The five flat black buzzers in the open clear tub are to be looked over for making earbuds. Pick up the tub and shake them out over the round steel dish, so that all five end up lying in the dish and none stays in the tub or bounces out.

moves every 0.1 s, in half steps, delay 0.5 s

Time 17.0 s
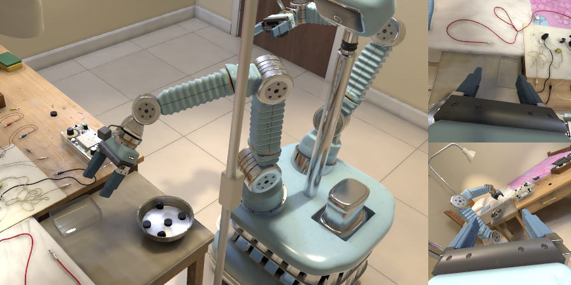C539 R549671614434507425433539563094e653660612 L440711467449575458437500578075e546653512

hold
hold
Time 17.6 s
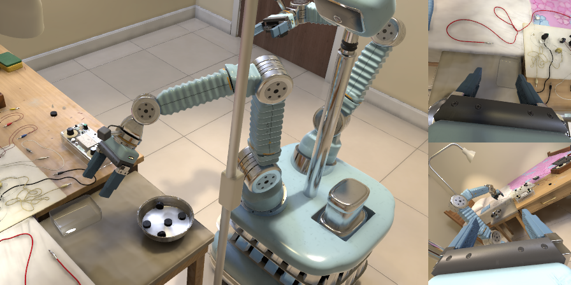C539 R549671614434507425433539563094e653660612 L440711467449575458437500578075e546653512

hold
hold
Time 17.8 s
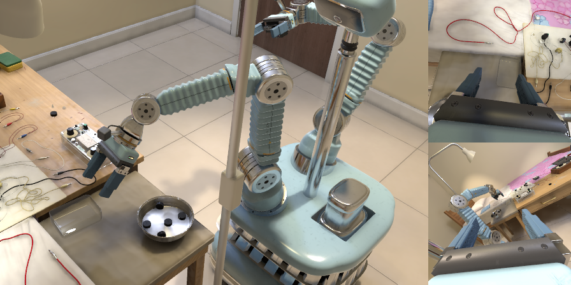C539 R549671614434507425433539563094e653660612 L440711467449575458437500578075e546653512

done
